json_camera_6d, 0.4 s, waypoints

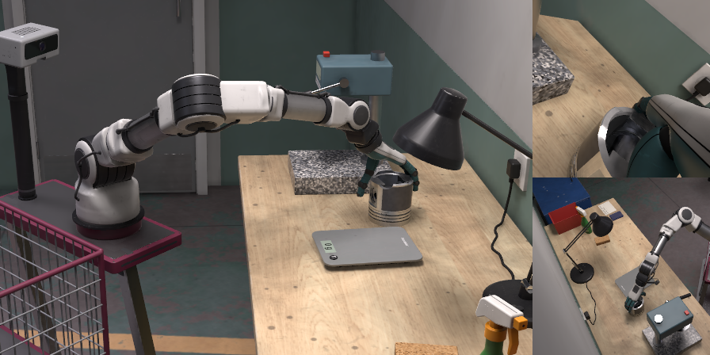R 283 28 2124, -1 93 37, 91 -14 38, 96, tips 15 -18 120, 21 123 113, 4 115 121, -13 114 117. Camera 894, 1 -93 -37
{"arm": {"position": [0.283, 0.028, 2.124], "rotation": [-0.403, -0.342, 0.849, 0.915, -0.142, 0.378], "gripper": 0.096, "thumb": [0.015, -0.018, 0.120], "index": [0.021, 0.123, 0.113], "middle": [0.004, 0.115, 0.121], "ring": [-0.013, 0.114, 0.117]}}

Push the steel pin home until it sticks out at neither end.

{"arm": {"position": [0.283, 0.028, 2.124], "rotation": [-0.403, -0.341, 0.849, 0.915, -0.142, 0.378], "gripper": 0.076, "thumb": [0.016, 0.014, 0.124], "index": [0.021, 0.106, 0.120], "middle": [0.004, 0.103, 0.123], "ring": [-0.013, 0.109, 0.119]}}
